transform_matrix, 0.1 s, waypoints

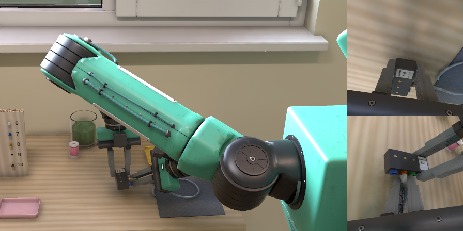R 502 408 44, 39 74 -55, 77 6 63, 8. L 535 447 51, -27 -4 -96, 9 -100 2, 29. Camera -775 534 901, 88 -15 -46, -14 -99 5
right matrix: -0.500 0.775 0.387 0.502 0.670 0.063 0.740 0.408 0.549 0.629 -0.551 0.044; gripper: 0.008
left matrix: 0.957 0.093 -0.275 0.535 0.085 -0.996 -0.041 0.447 -0.277 0.016 -0.961 0.051; gripper: 0.029

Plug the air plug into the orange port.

right matrix: -0.502 0.774 0.386 0.500 0.669 0.064 0.741 0.412 0.549 0.630 -0.550 0.043; gripper: 0.000
left matrix: 0.955 0.081 -0.284 0.534 0.073 -0.997 -0.037 0.451 -0.286 0.015 -0.958 0.053; gripper: 0.000
